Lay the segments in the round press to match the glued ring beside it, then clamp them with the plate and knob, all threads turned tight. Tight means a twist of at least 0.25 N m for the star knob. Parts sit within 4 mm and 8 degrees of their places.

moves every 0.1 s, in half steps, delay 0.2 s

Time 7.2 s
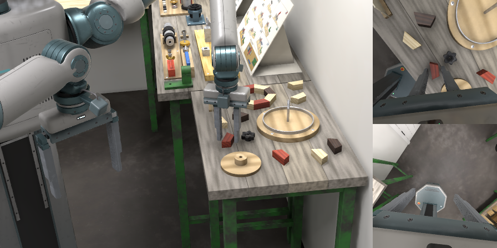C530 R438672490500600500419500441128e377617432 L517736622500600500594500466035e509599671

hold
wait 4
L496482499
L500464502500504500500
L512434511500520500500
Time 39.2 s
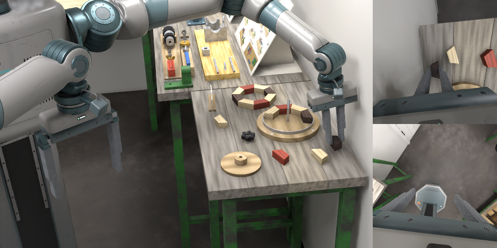C530 R438672490500600500419500441128e377617432 L593729608514599501402514483025e523630661

L379464581500506500500
L369484589
L366496593500504502500e416422568
L370502593499504504500e413430564
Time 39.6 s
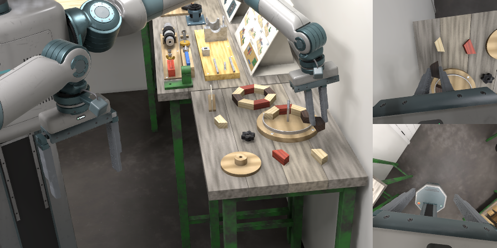C530 R438672490500600500419500441128e377617432 L578719619515599501402515486025e510616675

L386508587499504504500
L406512578500504502500
L438510561
L466508544
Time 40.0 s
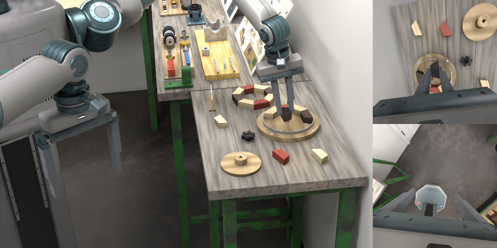C530 R438672490500600500419500441128e377617432 L557720634514599500402514488025e496605685

L486504526
hold
hold
hold
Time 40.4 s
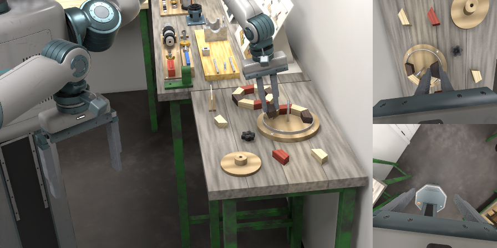C530 R438672490500600500419500441128e377617432 L551722641514599500402514489025e493602687

hold
L496504501500502502500
L496512501499504504500
L498522502
L498526502500504502500
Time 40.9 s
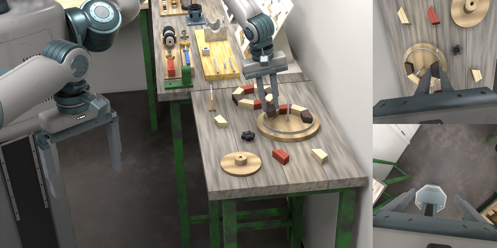C530 R438672490500600500419500441128e377617432 L551722642513599500401513489025e493602686

L498526502
L496524501500504500500
L495522503500504498500
L495516503500504498500
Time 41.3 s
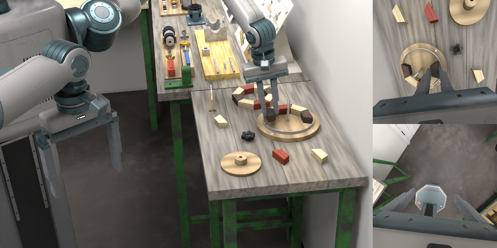C530 R438672490500600500419500441128e377617432 L551727642512599500401512491025e495604685

L497510504500504500500
L496506501
L496504501500502500500
hold
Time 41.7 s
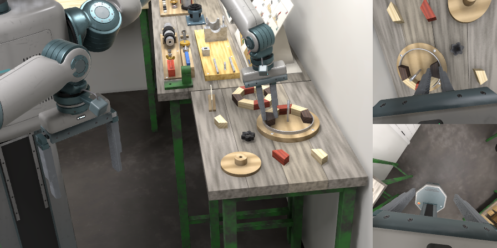C530 R438672490500600500419500441128e377617432 L551730642512599499401512494025e497605685

hold
hold
L496498501500500500518
L496496501
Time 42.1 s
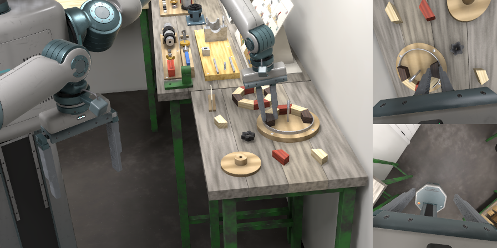C530 R438672490500600500419500441128e377617432 L551731642512599499401512495025e497605685

hold
hold
L500494500
L500486500
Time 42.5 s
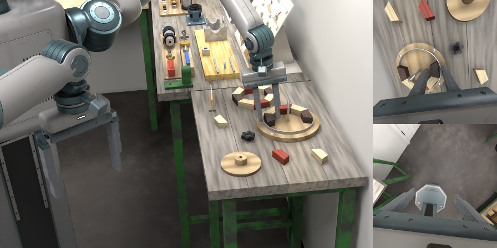C530 R438672490500600500419500441128e377617432 L551731642512599499401512495043e496605685

L496474501500498500500
L476462505500494502500e475486513
L453458511499488506500
L417462515498482508500
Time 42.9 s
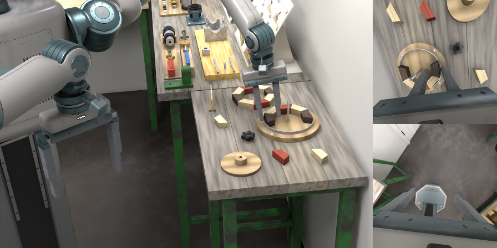C530 R438672490500600500419500441128e377617432 L551728643512599499401512494043e495603686

L387474523498476510500
L367490529498472512500e440460522
L363502529500470512500e445470521
L376512525500472512500
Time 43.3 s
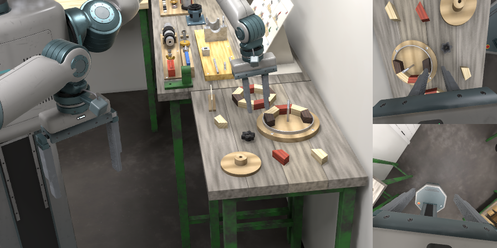C530 R438672490500600500419500441128e377617432 L537723645508600500402508483043e485596689

L395518521500476510500
L425516515500484508500
L451512510499490506500
L473506504
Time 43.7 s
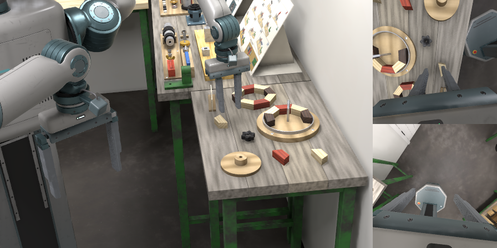C530 R438672490500600500419500441128e377617432 L517725650502600500405502468043e478594692

hold
hold
hold
hold
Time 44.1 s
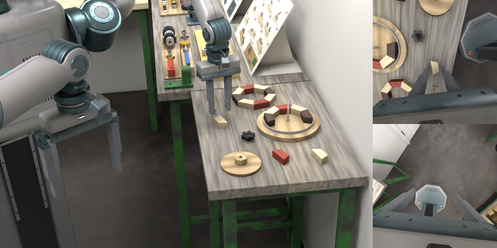C530 R438672490500600500419500441128e377617432 L512726651500600500406500465043e477593692

L498508500
L498520500500498500500
L498530500
L498534500e520530500
L498530502e516528501
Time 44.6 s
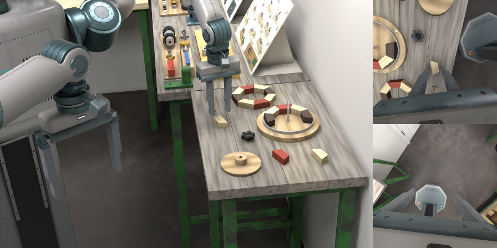C530 R438672490500600500419500441128e377617432 L512729650500600500407500464043e479595692

L498526502
L498520502
L498514502
L498508500
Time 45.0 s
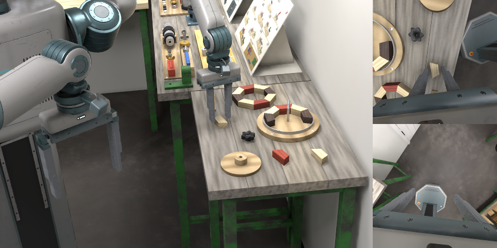C530 R438672490500600500419500441128e377617432 L512734651500600500407499464043e482599692

hold
hold
L496498499500500500460
L496498499500500500460
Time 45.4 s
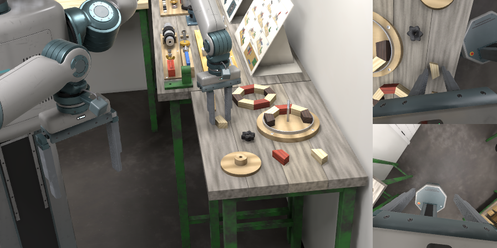C530 R438672490500600500419500441128e377617432 L512736651500600500407500464043e482600692

L498498500500500500474
hold
hold
hold
L498484502
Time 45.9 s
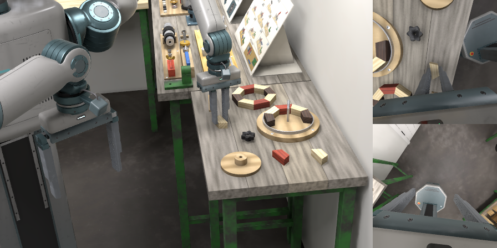C530 R438672490500600500419500441128e377617432 L512736650500600500407499464025e483600692

L500466500500502500500
L511438494500516500500e480462496
L530418486500532498500e484454490
L567420471500548498500e508468483
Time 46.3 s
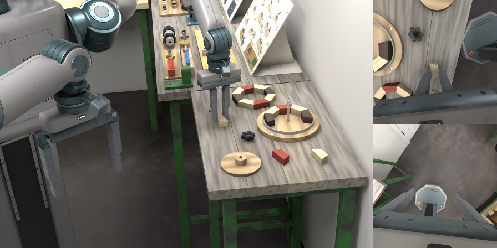C530 R438672490500600500419500441128e377617432 L513731650499600500406499466025e481597692

L599436455500558500500e540496476
L628464443500564500500e572530470
L640482437500566500500e584552469
L646494438498568498500
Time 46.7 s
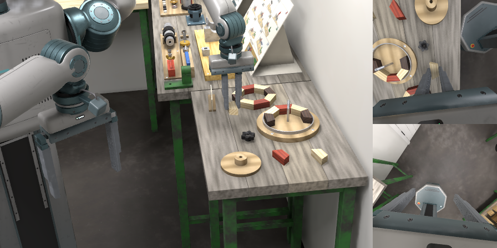C530 R438672490500600500419500441128e377618432 L528720644499600500400499497025e485594688

L645496440498568498500
L646500447498566498500
L644502455500564498500
L630508474500558498500
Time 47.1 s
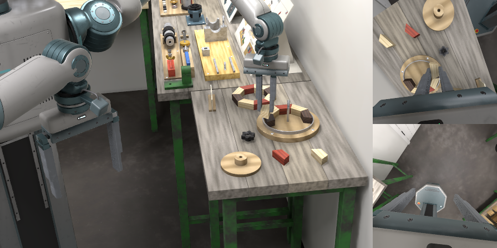C530 R438672490500600500419500441128e377617432 L553719634499600500407499536025e500605682

L609512496501550496500
L574512516501538496500
L542508525501526496500
L516504522
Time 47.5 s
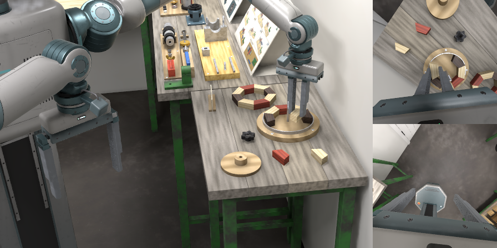C530 R438672490500600500419500441128e377617432 L573722631499600500422499563025e511615675

hold
hold
L500498502
hold
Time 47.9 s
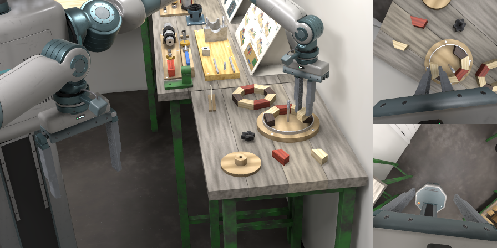C530 R438672490500600500419500441128e377617432 L575722634500600500426500567025e511616674

hold
L498504502
L500512502500502500500
L500522502
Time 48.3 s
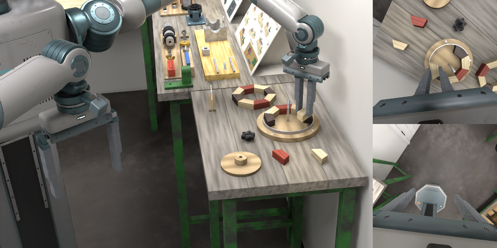C530 R438672490500600500419500441128e377617432 L576723634500600500426500567025e511616674

L500528500
L498528502
L498526502500498500500
L500520502500496500500
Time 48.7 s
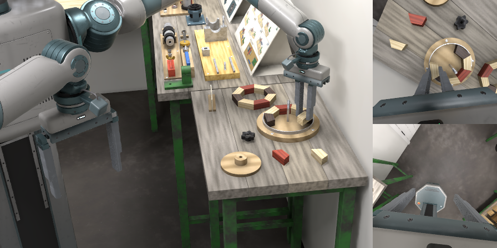C530 R438672490500600500419500441128e377617432 L576727634500600500426500568025e513618673

L500516500500494500500
L500512500
L500508500500496498500
hold
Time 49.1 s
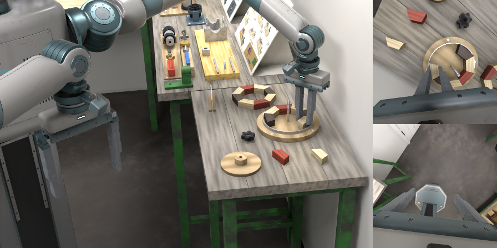C530 R438672490500600500419500441128e377617432 L576731634499600500425499566025e514619672

hold
hold
L498498500
hold
hold
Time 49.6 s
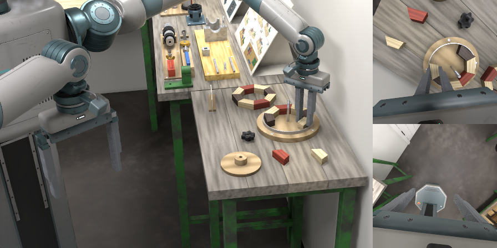C530 R438672490500600500419500441128e377617432 L576731634500600500424500565025e514619672

hold
L498498500500500500518
hold
L500498500
hold
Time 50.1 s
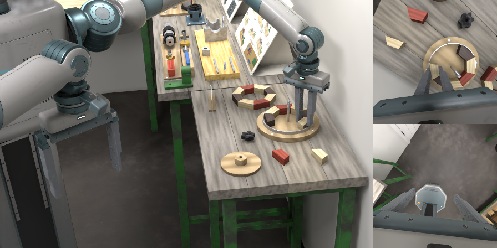C530 R438672490500600500419500441128e377617432 L576731634500600500424499565043e514619672

hold
L498488502
L498476500
L498464491500488500500
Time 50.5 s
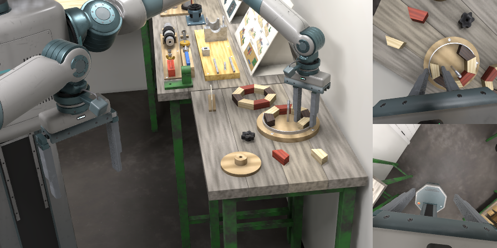C530 R438672490500600500419500441128e377617432 L577731634500600500424499565043e514619672

L499458475500472500500
L503460447500452500500
L506466422500436500500
L510478402500424500500
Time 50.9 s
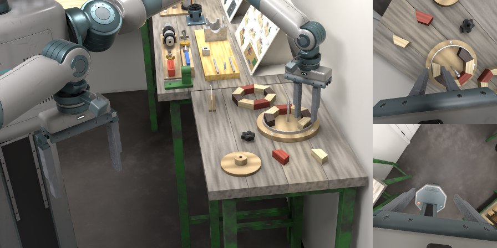C530 R438672490500600500419500441128e377617432 L577725630500600500416500554043e514618672

L512490392500418500500
L511502390500416500500
L510508392500416500500
L508512404500424498500
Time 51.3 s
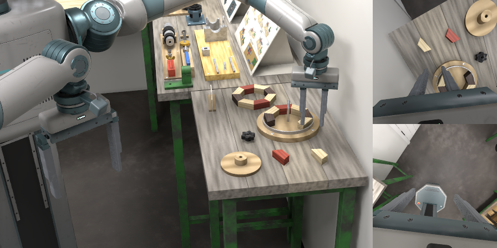C530 R438672490500600500419500441128e377617432 L579723613499600500401499511043e520625665

L505514417500436498500
L502512441498452498500
L502510462498468500500
L500504480498482500500
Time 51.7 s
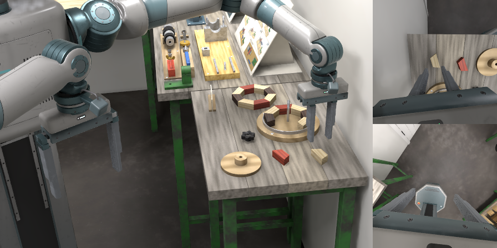C530 R438672490500600500419500441128e377617432 L581726598500600501404500471043e525633657

L500500492500492500500
hold
hold
L496498499
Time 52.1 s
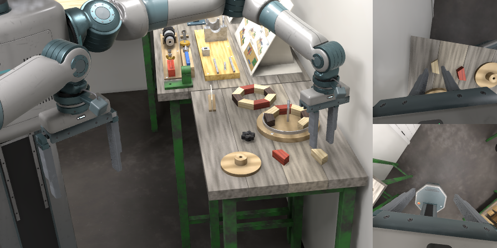C530 R438672490500600500419500441128e377617432 L581727595500600500407500464043e526634656

hold
L496502499
L498510500
L496522501
L496530501
L496532501
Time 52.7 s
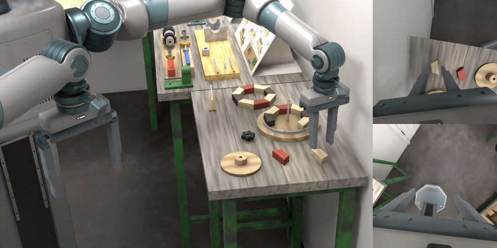C530 R438672490500600500419500441128e377617432 L581728595500600500407500464043e526635655

L498528500
L498524502
L498518502
L498512500
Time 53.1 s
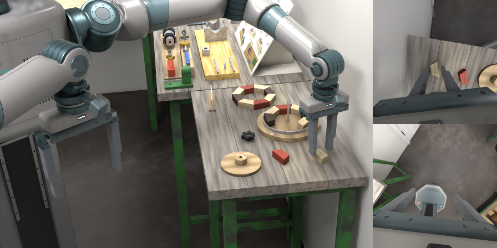C530 R438672490500600500419500441128e377617432 L581733595500600500407500464043e527637654

hold
hold
hold
L498498502500500500460
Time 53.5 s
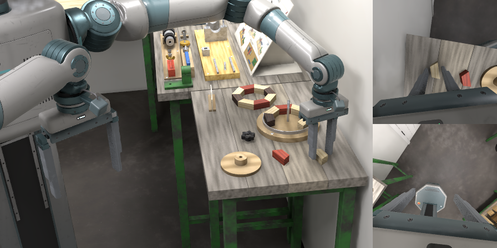C530 R438672490500600500419500441128e377617432 L581736595500600500407500464043e527638654

L496498501500500500460
L496498501500500500465
hold
hold
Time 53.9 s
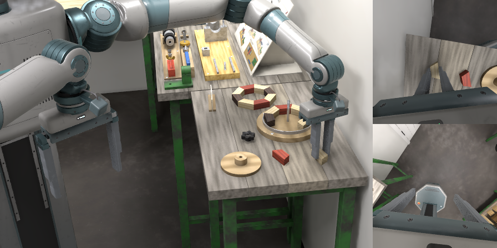C530 R438672490500600500419500441128e377617432 L581736595500600500407500464025e527637654

L498498500
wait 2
L498482500
L497464504
L488432516500490500500
L474414535500478500500
L450418571500464500500
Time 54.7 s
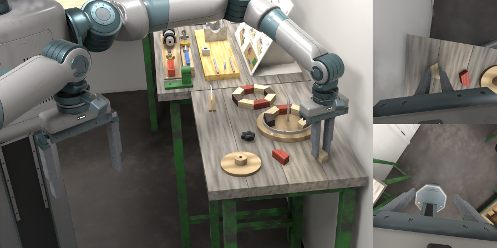C530 R438672490500600500419500441128e377617432 L581733595500600500407500464025e526635655

L430438602500458500500e440414583
L415466625500454500500e427406587
L409488630500454502500e422410580
L415504621500456502500e427426566
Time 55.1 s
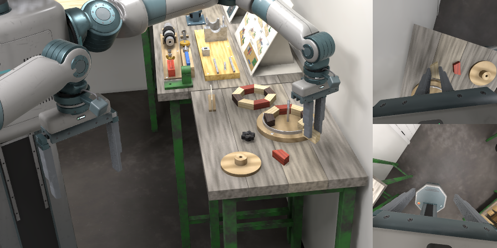C530 R438672490500600500419500441128e377617432 L573721608501600500416501446025e517621669

L427510603500462502500
L448512575500474502500
L463508550500482500500
L480504527
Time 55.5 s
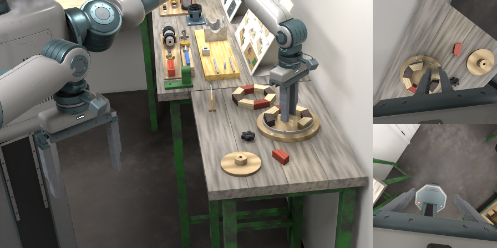C530 R438672490500600500419500441128e377617432 L560721627500600500432500427025e505609679

hold
hold
hold
L498506502
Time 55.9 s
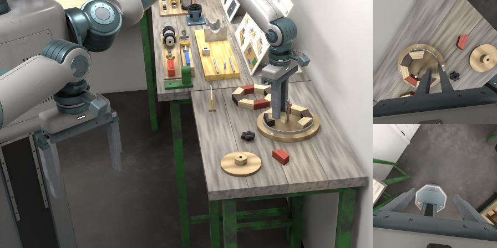C530 R438672490500600500419500441128e377617432 L556722632500600500436500423025e503608680

L495514503
L495524503
L497528504
L498528502500502500500
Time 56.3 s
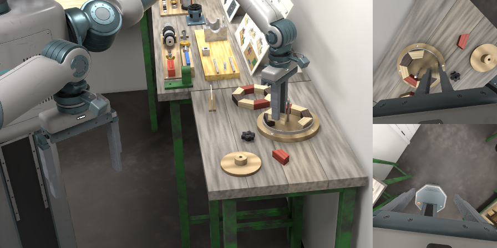C530 R438672490500600500419500441128e377617432 L556725632500600500436500423025e504608679

L496526501
L496520501500504500500
L496516501500504500500
L496510501500504500500
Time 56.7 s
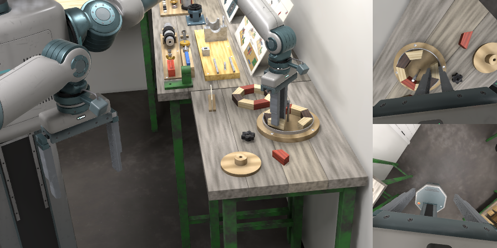C530 R438672490500600500419500441128e377617432 L556730633500600500435500424025e506610678

L496506501500504500500
L496502499
hold
hold
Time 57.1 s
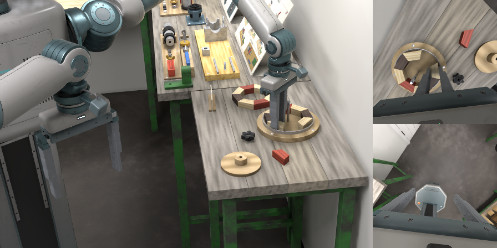C530 R438672490500600500419500441128e377617432 L556731633499600500434500425025e506611678

L496498499500500500518
hold
hold
hold
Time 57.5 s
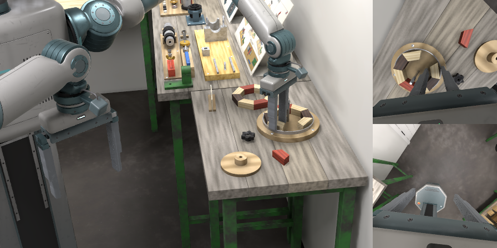C530 R438672490500600500419500441128e377617432 L556732632499600500434500425043e507611678

L498492502
L498482502
L497468493500504498500
L497456477500510498500
L495454446500518500500
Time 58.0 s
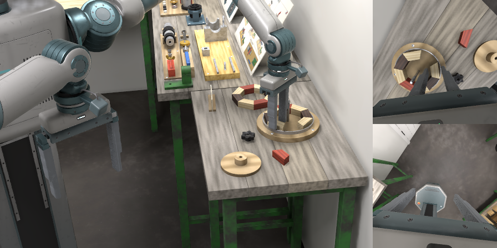C530 R438672490500600500419500441128e377617432 L556729632500600500433500426043e506610678

L492462411500526500500
L491478386500532500500
L492496374500534500500
L492508382500532500500
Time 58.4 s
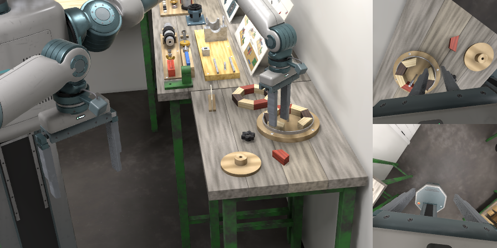C530 R438672490500600500419500441128e377617432 L555723620500600500424500435043e508611676

L491516396500528500500
L492516423498522500500
L493512447498514500500
L496506469498508500500
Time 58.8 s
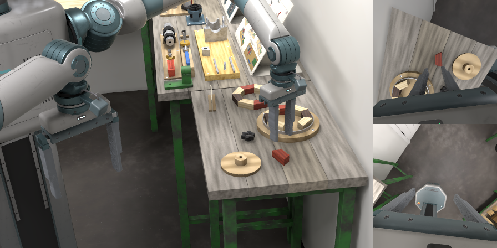C530 R438672490500600500419500441128e377617432 L554725601500600501414500449043e517621669

L495502485500504500500
L497500495
hold
hold
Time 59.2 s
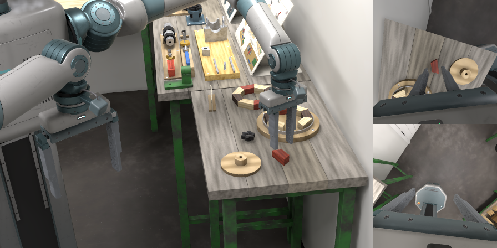C530 R438672490500600500419500441128e377617432 L554727597500600500412500453043e519623667

L498508500
L498518500
L498528500
L500532500
L498530500
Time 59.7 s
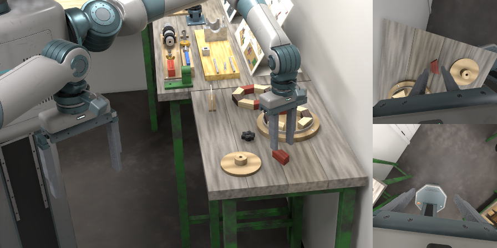C530 R438672490500600500419500441128e377617432 L554729597500600500412500453043e519625666

L498526500
L498520500
L498514500
hold
